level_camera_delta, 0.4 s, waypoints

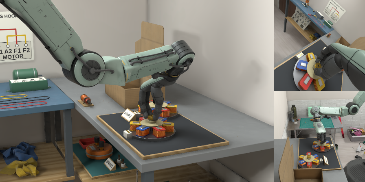R 52 466 1470, 0 100 -1, -59 0 80, 19, tips 20 37 148, 31 74 150, 8 75 149, -13 49 71. Camera 550, 0 25 97, 100 0 0

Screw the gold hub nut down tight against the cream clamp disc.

R501501500501577499486t501513497i499493498m500493498r500501496
